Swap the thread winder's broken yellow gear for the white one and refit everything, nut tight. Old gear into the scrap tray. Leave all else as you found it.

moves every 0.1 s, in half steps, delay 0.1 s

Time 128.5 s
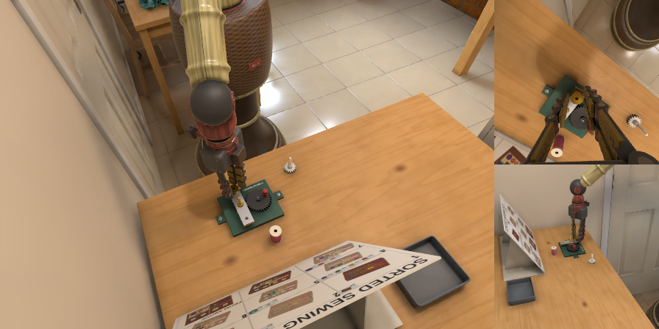C551 R473662361501600501563499578030e468527444

R502496502502614500500
R502496502502614500500
R500496504500614500500
R500496504500614500500
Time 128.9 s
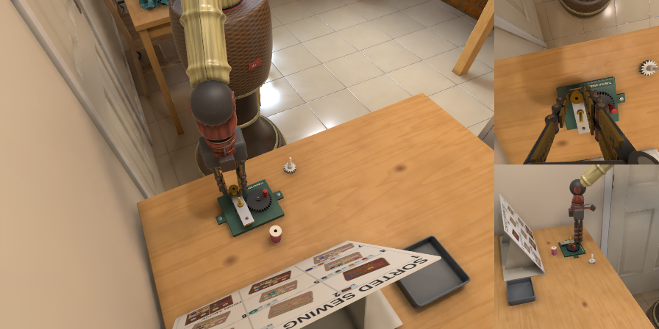C551 R474662361501600501600499505030e468527444

R500496504502614500500
R500496502502614500500
R500496502500612500500
R500496504500612500500
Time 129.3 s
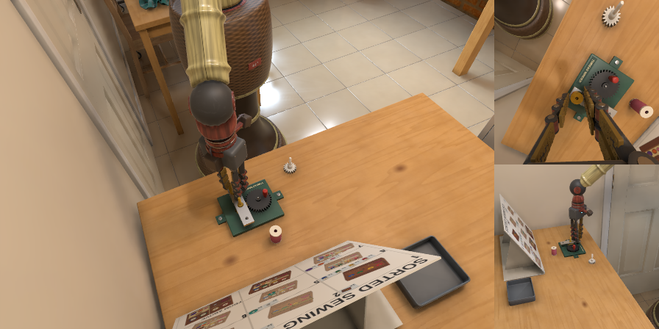C551 R473662361501600501571501430030e468527444

R502496504500614500500
R502494502500614500500
R500496502502614500500
R500496502502614500500
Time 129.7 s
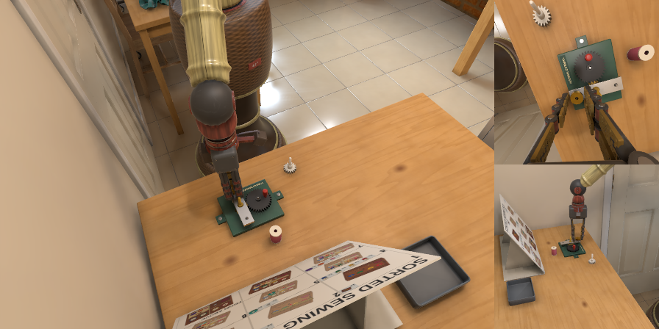C551 R473662361501600501497501400030e468527444

R500496504500614500500
R500496504500614500490
R500494504500614500500
R500496502500606500500
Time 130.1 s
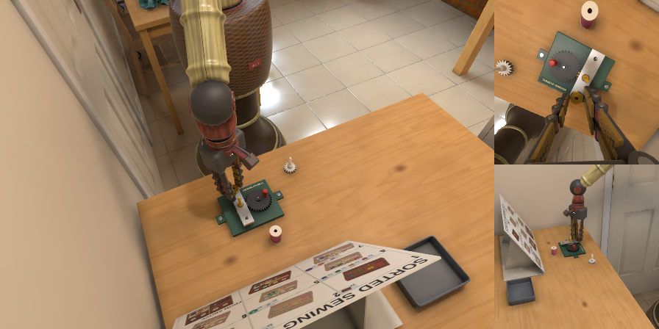C551 R473662361501600501431501427030e467527444

R502496502500566500500
R502496502500518500500
R500496500500458502500
R500496500498412500500
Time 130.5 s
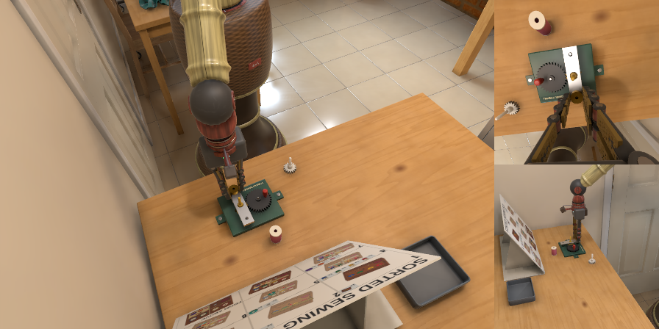C551 R473662362501600501406501465024e468528444

R500496500498390500500
R500496500498384500500
R500496502498384500500
R502496502498386500500
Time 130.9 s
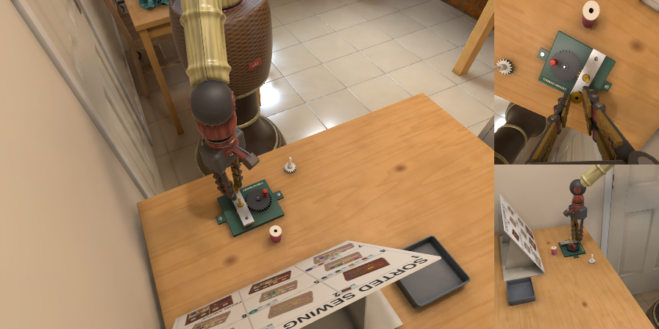C551 R473662361500600502458502409024e468528444

R502496502498386500500
R502496502498386500500
R502496502498386498500
R502496502498386498500
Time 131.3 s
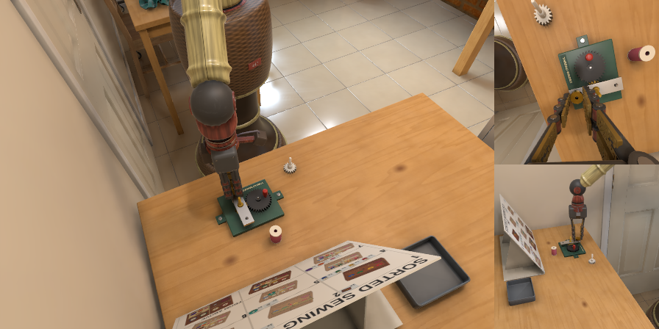C551 R473662361500600502529501404024e468528444

R502496504498386500500
R502496504498386500500
R502496504500386500500
R502496504500386500500
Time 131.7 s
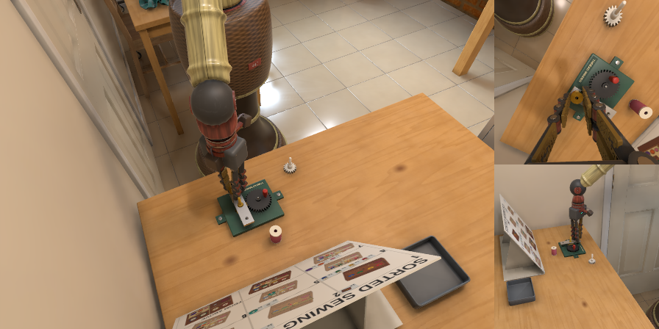C551 R473662361500600501594500466024e468528444

R500496504500386498500
R500496504500386500500
R500496504500386500500
R500496504498386500500
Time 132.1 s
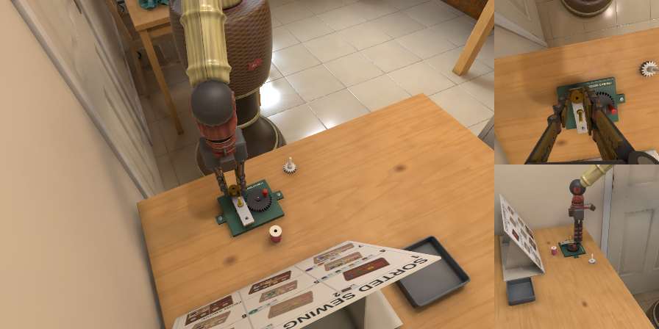C551 R474662361500600501593499538024e468528444

R500496504498386500500
R500496504500386500500
R500496504500386500500
R500496504498386500500
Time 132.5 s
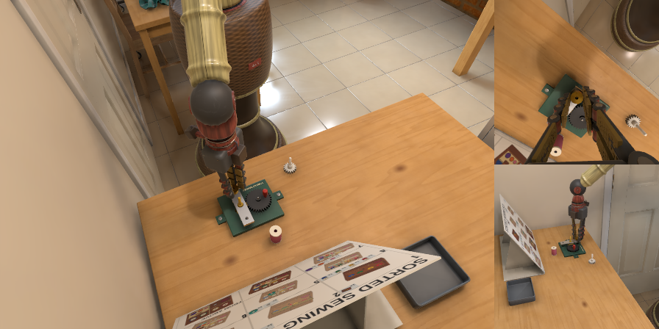C551 R474662361501600501525498597024e468528444

R498496504498388500500
R498496504498388502500
R498496504498386502500
R498496504498386500510
